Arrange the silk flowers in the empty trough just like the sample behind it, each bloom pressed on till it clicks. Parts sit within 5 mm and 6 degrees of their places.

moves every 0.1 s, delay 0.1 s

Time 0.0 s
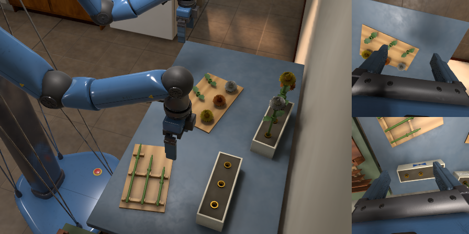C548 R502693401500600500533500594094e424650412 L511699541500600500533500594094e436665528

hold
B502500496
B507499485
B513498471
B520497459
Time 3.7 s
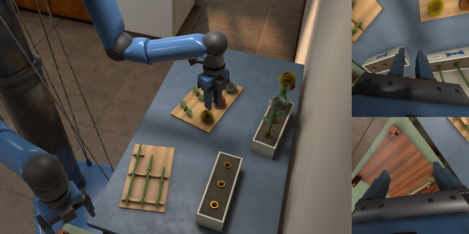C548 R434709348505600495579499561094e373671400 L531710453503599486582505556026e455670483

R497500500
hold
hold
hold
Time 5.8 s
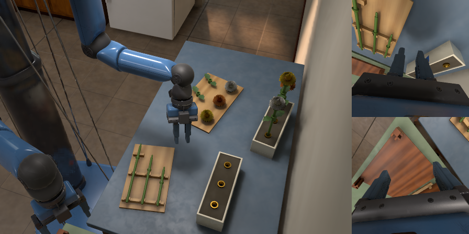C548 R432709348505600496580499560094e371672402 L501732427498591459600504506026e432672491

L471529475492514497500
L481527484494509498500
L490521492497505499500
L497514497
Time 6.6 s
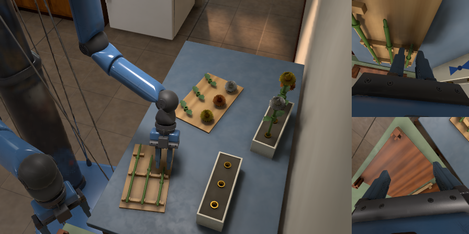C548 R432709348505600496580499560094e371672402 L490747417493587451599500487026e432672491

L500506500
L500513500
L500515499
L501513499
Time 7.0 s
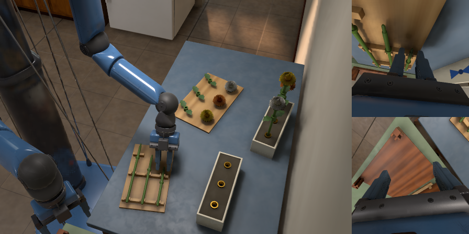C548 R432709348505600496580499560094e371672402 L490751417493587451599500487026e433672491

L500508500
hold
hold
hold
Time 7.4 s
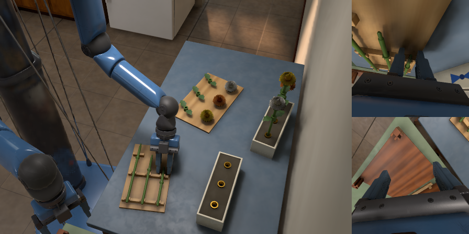C548 R432709348505600496580499560094e371672402 L490754417493587451599500487026e434672490

L500500501500500500474
hold
L500500500
hold
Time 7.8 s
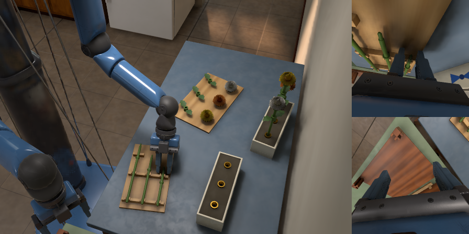C548 R432709348505600496580499560094e371672402 L490754417493587451599500487026e434672490

hold
hold
hold
hold
L500497500
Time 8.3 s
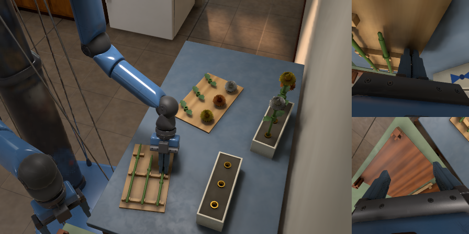C548 R432709348505600496580499560094e371672402 L490754417493587451599500487007e434672490

L500493500
L500486500
L502478500501501499500
L507473500505503496500
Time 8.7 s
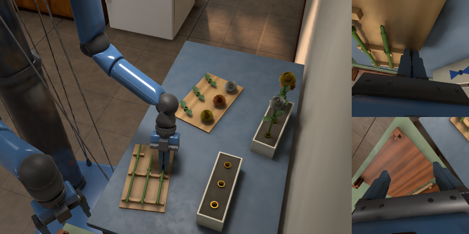C548 R432709348505600496580499560094e371672402 L490750417494587451599500486007e433672491

L513472500510506493500
L520472500514509490500
L526474500518511487500
L529475500521513485500
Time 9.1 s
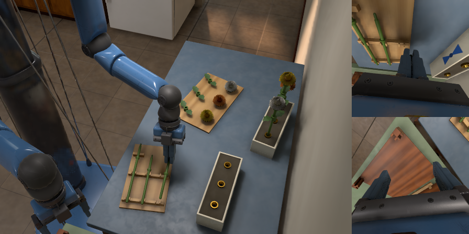C548 R432709348505600495580499560094e371672402 L498736417503595470595489473007e437672487

L530476500522513484500
L529475499521513484500
L528473499521513484500
L529471500521513484500
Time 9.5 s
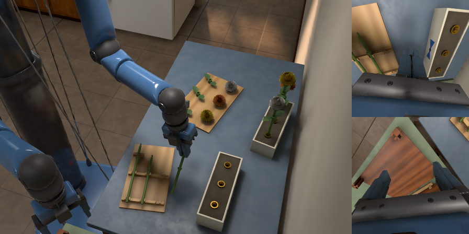C548 R432709348505600496580499560094e371672402 L510726417521598496585480452007e444671480

L530469500521512484500
L531468499522512484500
L531468499522513484500
L531471499522513484500
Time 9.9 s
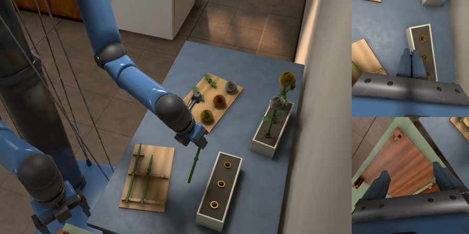C548 R432709348505600496580499560094e371672402 L525711416548585523566482427007e450668468

L531475498521512484500
L529481497521512484500
L526487497520511485500
L522492497516510487500
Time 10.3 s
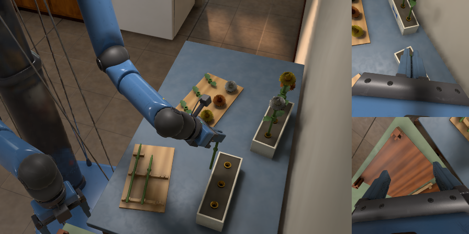C548 R432709348505600496580499560094e371672402 L536703415568564535551492414007e453667463

L515497498511507491500
L508499499506504495500
L503499500
hold
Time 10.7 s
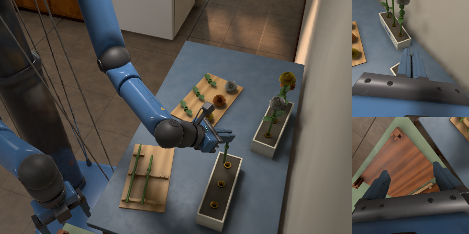C548 R432709348505600496580499560094e371672402 L542702415578550537542500409007e454666460

L500500500500500500500
L500500500
hold
L502501502
L506503504
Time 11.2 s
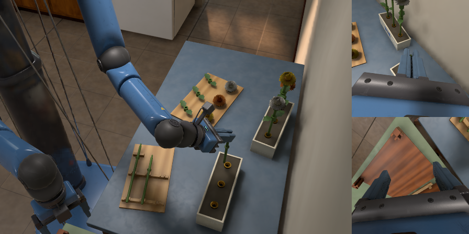C548 R432709348505600496580499560094e371672402 L542702415578550537542500409007e454666461

L508506505
L506508503
L503511502
L501513501
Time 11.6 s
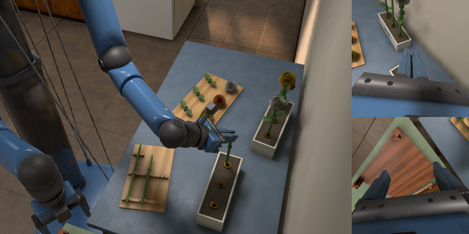C548 R432709348505600496580499560094e371672402 L545705416578550537542500409007e455665460

L500517500
L500521500
L500522500
L500519500
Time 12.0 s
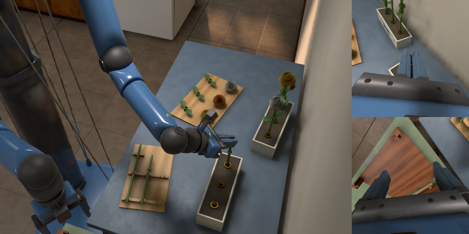C548 R432709348505600496580499560094e371672402 L545713416578550537542500409007e456665459

L500514500500500500500
L499509500
L499504500
hold
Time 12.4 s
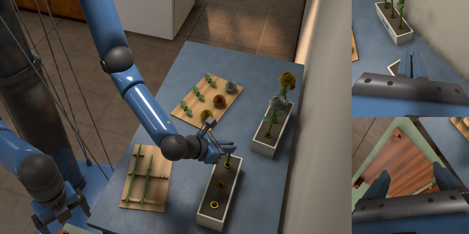C548 R432709348505600496580499560094e371672402 L545719416579550537542500409007e457664458

hold
L500500500500500500519
hold
hold
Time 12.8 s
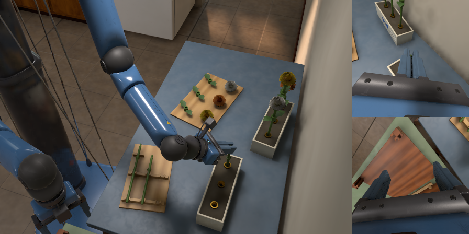C548 R432709348505600496580499560094e371672402 L545719416579550537542500409008e457664458

hold
L499499500
L496496499
L491493497
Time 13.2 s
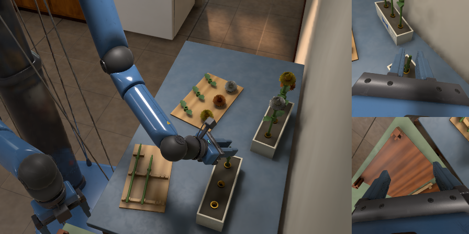C548 R432709348505600496580499560094e371672402 L545718416579550537542500409026e457664457

L485490498499498501500
L480490503497496501500
L481495517493491502500
L484503534489485504500
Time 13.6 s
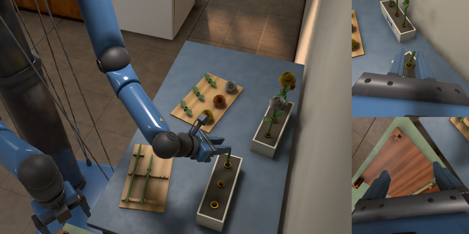C548 R432709348505600496580499560094e371672402 L537715418575553539549496413026e452667462

L488510548485481505500
L491515556484479506500
L493517559483477506500
L493517558483477506503
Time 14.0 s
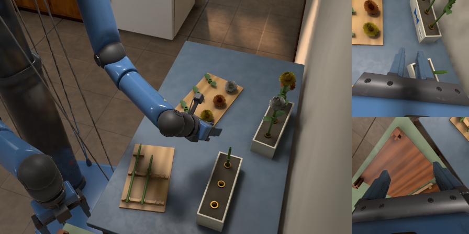C548 R432709348505600496580499560094e371672402 L533721442556570545574483435026e448670475

L493517557483477506500
L493517556483477506500
L493517555483477506500
L493517555483477506500
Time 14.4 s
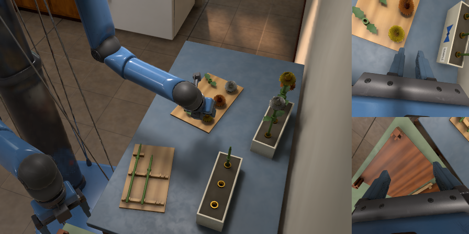C548 R432709348505600496580498560094e371672402 L530728467533586540593478470029e442672485

L493516555483477506500
L493516555483478506500
L494516554483478506500
L493515553484477506500
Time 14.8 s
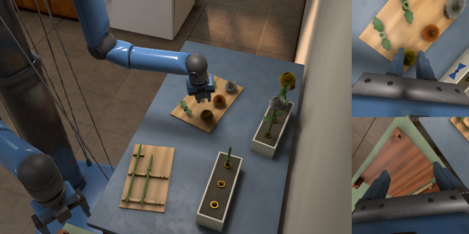C548 R432709348505600496580498560094e371672402 L527735488516596525598483504029e440672488

L494515551484478506500
L495517547485480506500
L496519536489485504500
L498520524494490503500
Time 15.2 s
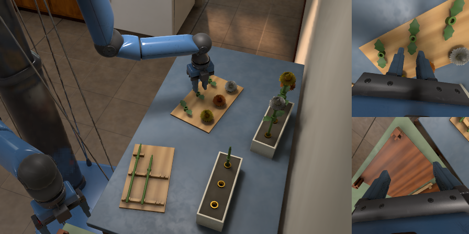C548 R432709348505600496580498560094e371672402 L525742509502600504593497538029e445672491

L499517512497495501500
L499512503499498500500
L500506500
L500501500501500500500
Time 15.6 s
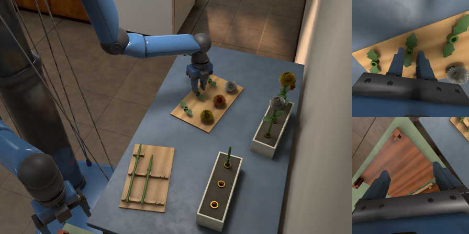C548 R432709348505600496580499560094e371672402 L524749514500600499590500544029e450671493

hold
hold
hold
hold
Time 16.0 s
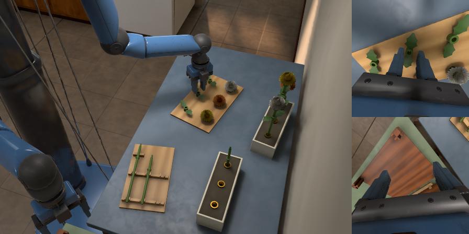C548 R432709348505600496580499560094e371672402 L524749514500600500590500544029e450671493

L501500500
hold
hold
hold
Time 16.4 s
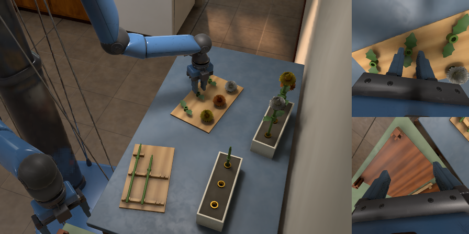C548 R432709348505600496580499560094e371672402 L525749514500600500590500544029e450671493

hold
L499500499
L499502498
L499506498
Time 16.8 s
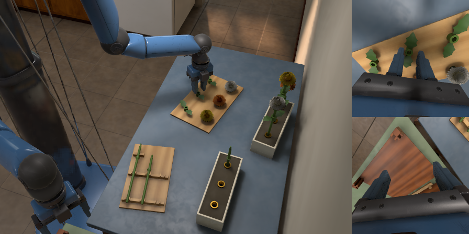C548 R432709348505600496580499560094e371672402 L525750513500600500590500544029e450671493

L499511498
L500512499
L500511500
L500506500
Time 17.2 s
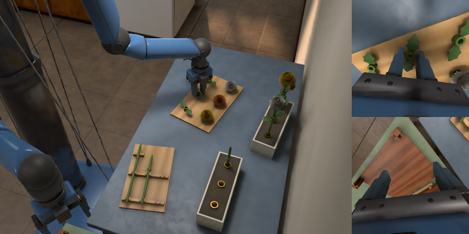C548 R432709348505600496580499560094e371672402 L524754513500600500590500544029e451671493

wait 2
L500499500500500500497
hold
L500500500
hold
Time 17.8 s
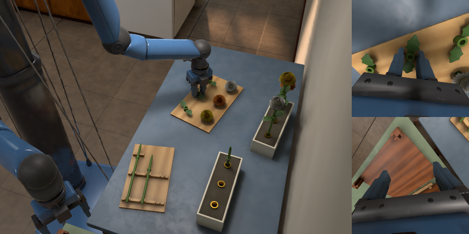C548 R432709348505600496580499560094e371672402 L524755513500600500590500544026e451671493

L500500500500500500497
hold
L500500500500500500497
hold
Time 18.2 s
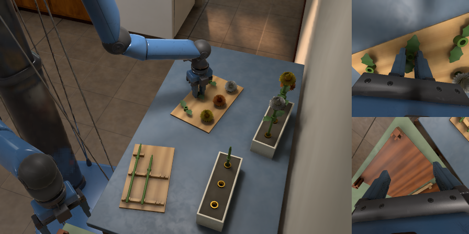C548 R432709348505600496580499560094e371672402 L524755513500600500590500544023e451671493

L500499500500500500497
hold
L499500500500500500497
hold
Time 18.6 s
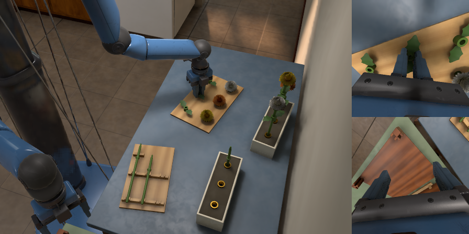C548 R432709348505600496580499560094e371672402 L524755513500600500590500544018e451671493

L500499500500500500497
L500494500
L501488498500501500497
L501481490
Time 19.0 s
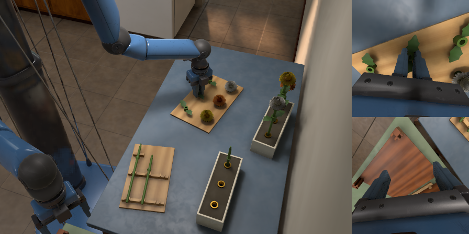C548 R432709348505600496580499560094e371672402 L524753513500600500590500544015e450671493

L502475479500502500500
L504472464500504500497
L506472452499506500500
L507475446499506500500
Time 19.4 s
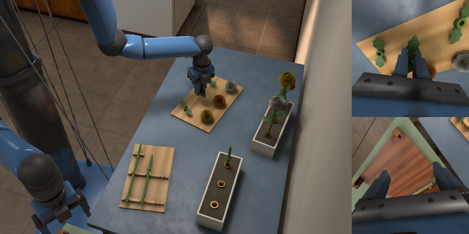C548 R432709348505600495580499560094e371672402 L526742501500600500592500540016e447671490

L507476443499506500507
L508477442499507500500
L508478442499507501507
L508479442499506501500
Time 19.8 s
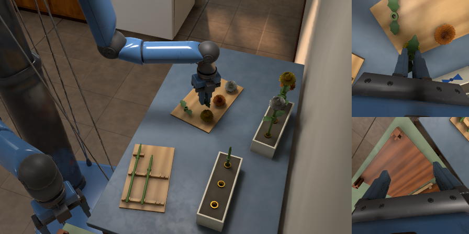C548 R432709348505600495580499560094e371672402 L528733479501600500595500532015e449671488

L508479441499506500500
L508479441499507500500
L508479441499507500500
L508480441499506500500
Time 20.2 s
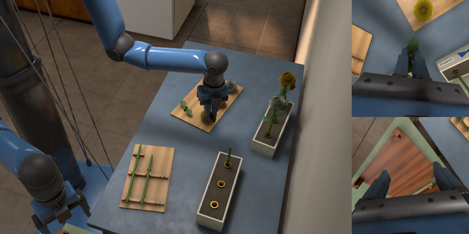C548 R432709348505600495580499560094e371672402 L532724453500600500598500522015e457669481

L508480441500506500500
L507480444500507500500
L506481449500506500500
L505485461500504500500
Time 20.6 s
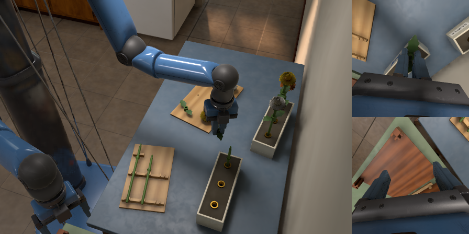C548 R432709348505600495580499560094e371672402 L535714425500600500599500511014e469663466

L503490475499503500500
L501495489
L500498497
hold
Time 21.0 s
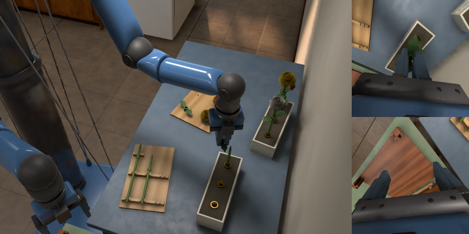C548 R432709348505600496580499560094e371672402 L536710415500600499600500507014e472660462

hold
L509501500
L517503500
L517503500
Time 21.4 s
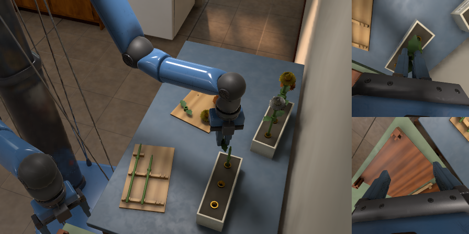C548 R432709348505600496580499560094e371672402 L538711415500600499600500507014e473660462

L513504501
L508505501
L502507500
L500509500
